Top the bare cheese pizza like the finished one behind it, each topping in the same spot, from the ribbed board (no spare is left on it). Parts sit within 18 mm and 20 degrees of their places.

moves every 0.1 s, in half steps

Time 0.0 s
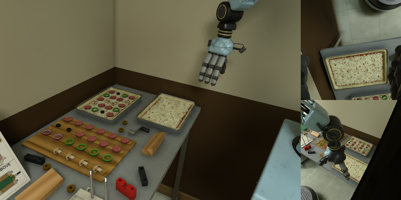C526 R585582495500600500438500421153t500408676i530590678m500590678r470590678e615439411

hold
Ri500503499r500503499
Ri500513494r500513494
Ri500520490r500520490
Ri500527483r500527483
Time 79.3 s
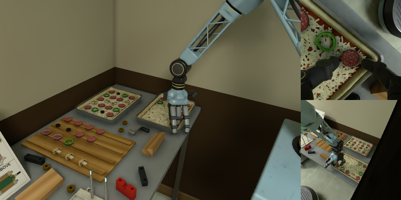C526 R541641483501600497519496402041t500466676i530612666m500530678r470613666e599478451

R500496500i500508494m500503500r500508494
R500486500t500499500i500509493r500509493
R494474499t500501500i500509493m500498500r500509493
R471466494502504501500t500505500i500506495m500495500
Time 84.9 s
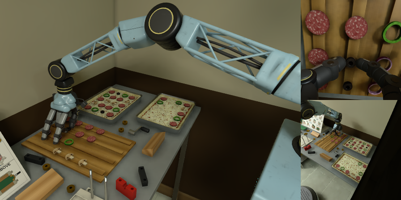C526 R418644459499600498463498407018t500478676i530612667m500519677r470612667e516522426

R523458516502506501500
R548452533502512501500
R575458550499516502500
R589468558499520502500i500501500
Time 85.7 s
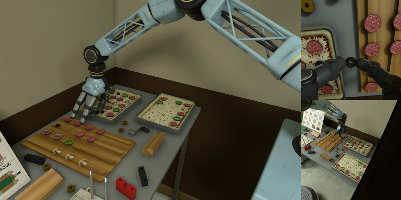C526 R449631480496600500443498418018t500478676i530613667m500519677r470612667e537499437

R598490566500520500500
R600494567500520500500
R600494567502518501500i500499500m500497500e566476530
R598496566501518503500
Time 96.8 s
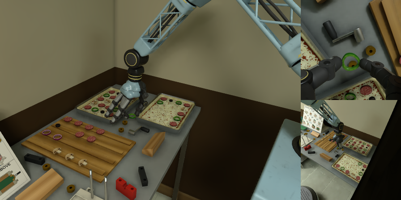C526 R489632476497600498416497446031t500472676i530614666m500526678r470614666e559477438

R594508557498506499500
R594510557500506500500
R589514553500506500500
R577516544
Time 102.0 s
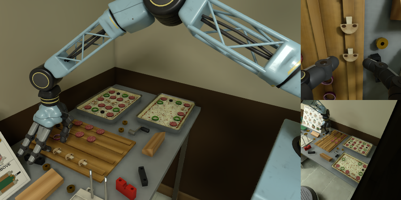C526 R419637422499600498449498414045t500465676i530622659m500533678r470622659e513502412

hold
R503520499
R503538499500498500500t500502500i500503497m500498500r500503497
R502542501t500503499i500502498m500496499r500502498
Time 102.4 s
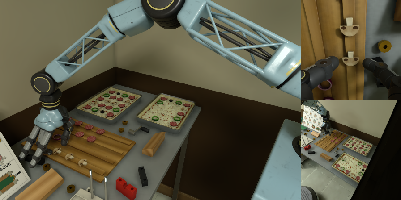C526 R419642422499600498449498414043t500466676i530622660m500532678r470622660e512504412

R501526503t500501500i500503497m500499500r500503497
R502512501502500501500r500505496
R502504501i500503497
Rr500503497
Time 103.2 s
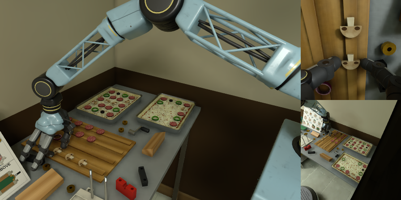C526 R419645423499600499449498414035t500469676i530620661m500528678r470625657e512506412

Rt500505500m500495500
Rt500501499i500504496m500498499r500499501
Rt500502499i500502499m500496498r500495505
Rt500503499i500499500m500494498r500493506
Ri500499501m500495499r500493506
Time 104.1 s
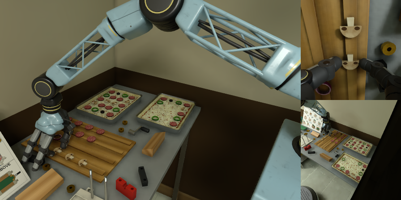C526 R419644422499600499449498414031t500471676i530615665m500525678r470615665e512506412

R503472502i500499500r500497502
R522462518i500498502
R545462538i500497502
R567466559i500498501
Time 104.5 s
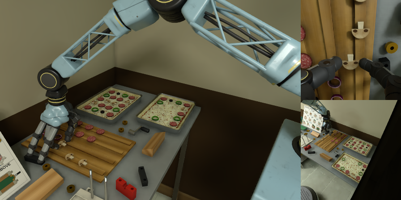C526 R423638426499600499449498414031t500471675i530613666m500525678r470613666e516499414

R580474569i500501499
R587480573i500501499
R586484575498502499500
R586488575
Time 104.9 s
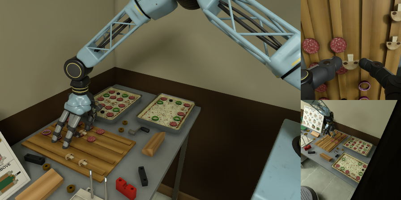C526 R442633442498600498449498414031t500471675i530613666m500525678r470613667e528491423

R586492575
R589494574
R589494574
R589494574
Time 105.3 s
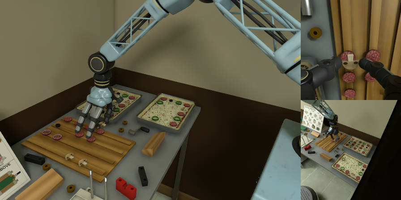C526 R460632458498600498449497414031t500471675i530613666m500525678r470613667e540485431

R586496575
R586498575e567492540
R587498576
R589500574
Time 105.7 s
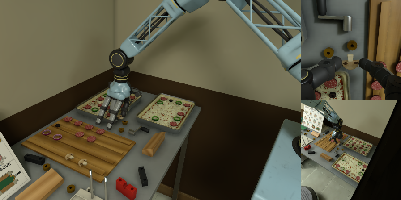C526 R475632471498600498449498414031t500471675i530613666m500525678r470613667e554483439

R587498573
R587500573
R587502576
R587504576
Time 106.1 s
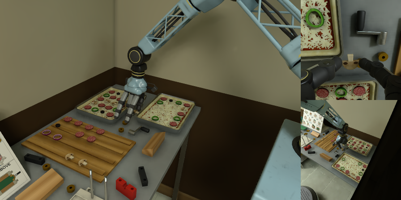C526 R495632488498600498449497414031t500471675i530613666m500525678r470613667e566483445

R586504575500502500500
R587504573
R589504574
R589506574
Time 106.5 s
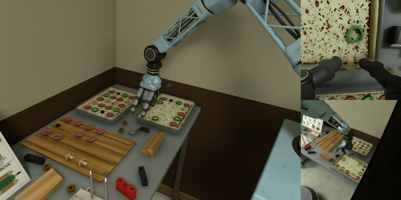C526 R511633502498600498448497415031t500471675i530613666m500525678r470613667e579485451

R584510574
R578514568
R570516558
R553516544
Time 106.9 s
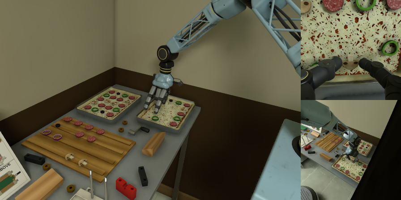C526 R527635516498600497448497415031t500471675i530613666m500525678r470613667e589489456

R535516531
R519512516
hold
hold
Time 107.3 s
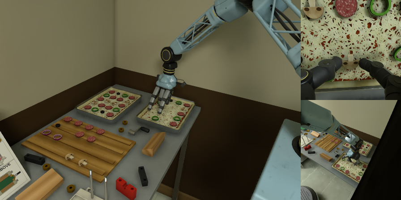C526 R532638520498600498448497415031t500471675i530613666m500525678r470613667e592492458

hold
hold
hold
R501512503
R501522503498500499500t500501500m500497499
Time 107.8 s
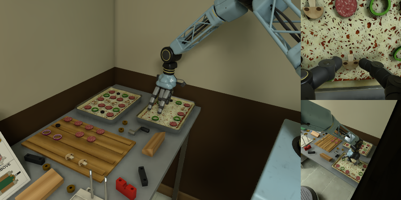C526 R532637520498600498448497415031t500471675i530613666m500525678r470613667e592492458

R501524503m500499500
R500514500t500499500m500501500
R501506498
R500504500t500499500m500501500
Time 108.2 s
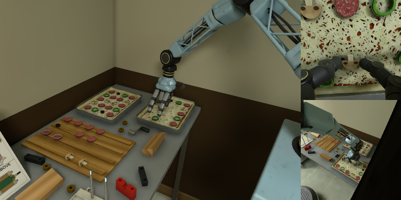C526 R532642520499600497448497415033t500470676i530613666m500526678r470613667e591495459

Rt500499500m500501500
Rt500497500m500503500
Rt500496500
Rt500497500i500502499m500503500r500502498
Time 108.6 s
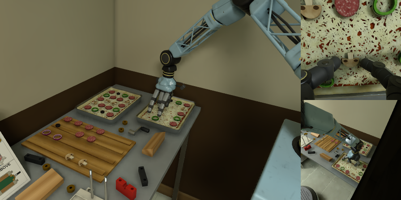C526 R532642520499600497448497415038t500468676i530613666m500529679r470613667e591495460

R500496500t500499500i500507495r500507495
R500486500i500508494r500509493
R498472496500502500500t500499500i500507494m500502500r500507494
R481456484500504500500t500496500i500505496m500505499r500505496
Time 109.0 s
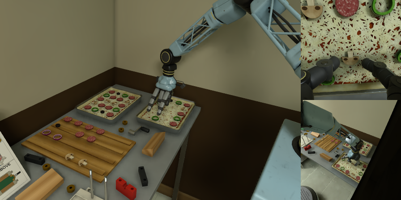C526 R532639520499600497448497415041t500467676i530620661m500531679r470620661e591493459

R462450470500508500500i500504497r500504497
R435454452500510500500m500503500
R421466437500512500500i500501499
R411476430501512498500
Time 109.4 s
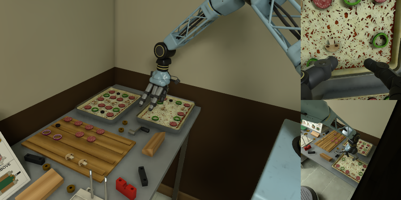C526 R520630512498600498442497419049t500463676i530624658m500535678r470624657e585485453

R409484429501512498500
R408490431500512500500i500502498r500500499
R411494430500512500500e443490475
R411494430500510500500r500502498
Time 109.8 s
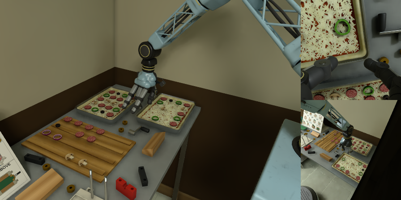C526 R502628497499600498435498424049t500463676i530623659m500535678r470621660e572481447

R409496429500510500500r500503497
R409500429500512500500r500503497
R409502429500512500500r500505496
R409504429500512500500r500505496
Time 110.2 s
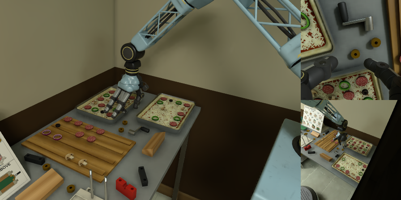C526 R486628485499600499430499429049t500463676i530623659m500535678r470620661e558481440

R409508429500512500500
R411512430500512500500r500502498
R413516431500512500500
R420524438502510501500
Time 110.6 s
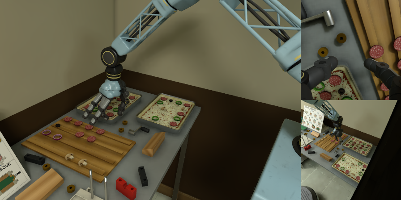C526 R466630468499600499423499436049t500463676i530623659m500535678r470625657e544484433

R432530445502508501500
R453534462500508500500
R472532476500506500500
R489522491
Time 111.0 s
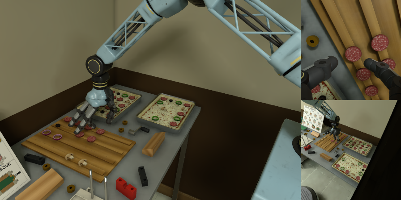C526 R455637460500600499419500441049t500463676i530623659m500535678r470625657e534489428

hold
hold
hold
R500520500
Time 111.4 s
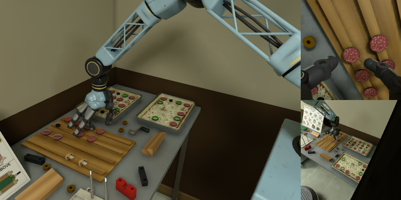C526 R455638460500600500419499441049t500463676i530623659m500535678r470625657e534490428

R500538500t500502500i500502498m500498500
R501542498t500503500i500501499m500495499r500498502
R500528500t500501500i500502498m500498500r500500499
R501512498i500503497r500500499
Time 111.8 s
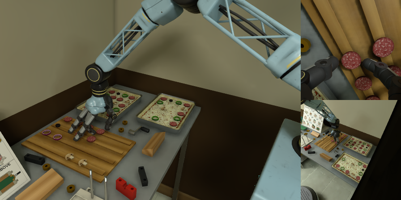C526 R455645459500600499419499441044t500465676i530622660m500532678r470624658e532494429

Rr500501499
R500502500i500504496
Rt500502500i500503497m500499500
Rt500505500m500495500
Rt500501500
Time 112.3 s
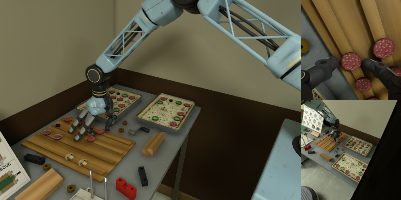C526 R455645459499600499420499441043t500465676i530622660m500532678r470625657e532495429

hold
Rm500496500
Rt500504499i500502498m500497499r500498502
Ri500499500m500497499r500493506
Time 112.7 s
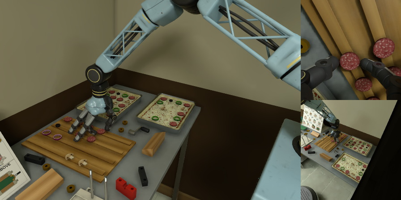C526 R455645459499600500419499441039t500465676i530621660m500527678r470624657e532495429

Ri500498502r500493506
Ri500499501r500493505
Rr500494504
Ri500500499r500494504
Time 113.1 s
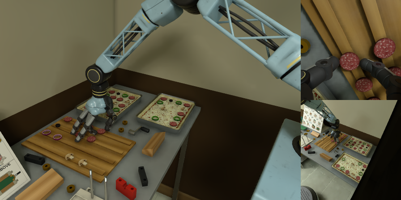C526 R455645460500600500420499441038t500466676i530618663m500527677r470615664e532495429

Ri500499500r500496503
R500498500
R500496500i500495503m500499500
R500486500
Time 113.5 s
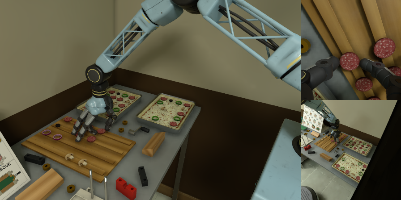C526 R455645460500600500420499441037t500466676i530614665m500527677r470611667e532494429

R502472501i500497503
R514452511m500498500r500501499
R531438526
R555436549i500500499
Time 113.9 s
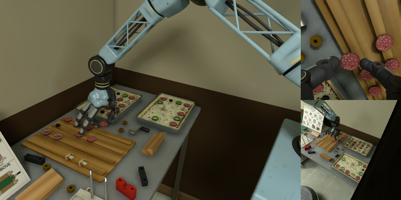C526 R457636462499600500420499441036t500468676i530613667m500527678r470612667e536488429

R573450565500502500500t500502500i500502498m500497499
R585466576i500501499
R586474577
R589482577t500502500
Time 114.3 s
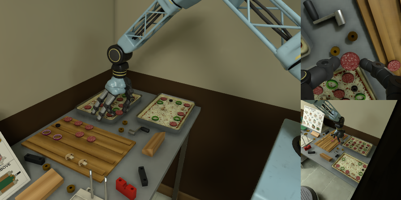C526 R473628476499600500419499441036t500468676i530614666m500526677r470612666e549481435

R588484579497502501500
R590490580
R590494580
R591498578
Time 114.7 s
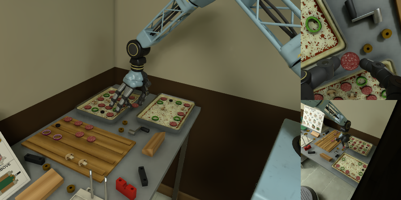C526 R494626494498600499419498442035t500468676i530613666m500526677r470612666e562480442

R589498577
R591500578500502500500e564512534
R590504580
R591508578
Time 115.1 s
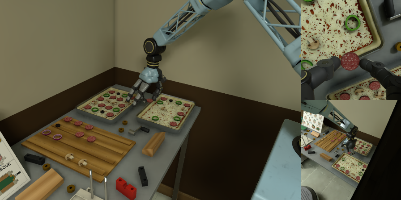C526 R512626510498600498418498443035t500468676i530613666m500526677r470612666e575482449

R588510579
R589514577500502500500
R587520576
R580528569
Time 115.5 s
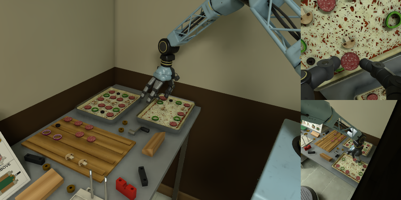C526 R528629524498600498418497443035t500468676i530613666m500526677r470612666e586488455

R566536558
R544540540m500497500
R524538522
R509524508t500502500
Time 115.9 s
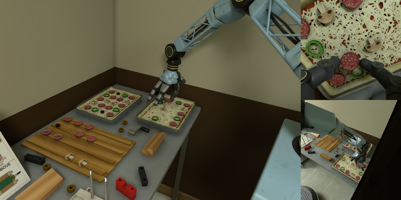C526 R538637533498600498418497443035t500468676i530613666m500526678r470612666e591496460

Rt500503499
Rm500497499
R501498498
hold
hold
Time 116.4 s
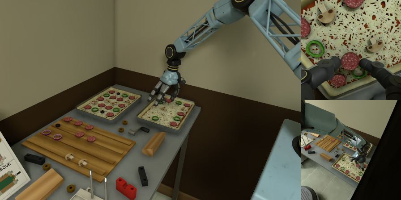C526 R538637534498600498418497443034t500469676i530613666m500526678r470612666e591496460

R500512500
R500522500501500503500
R500524500t500501500m500499500
R502514501t500499500m500501500
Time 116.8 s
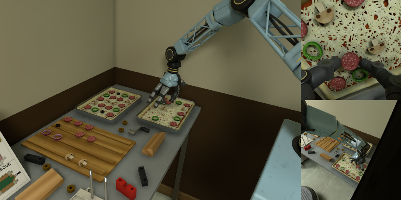C526 R538640534497600498418497443034t500469676i530613666m500526678r470612666e591498461

R500506500
Rt500498500m500501500
Rm500501500
R500500500t500497500m500503500
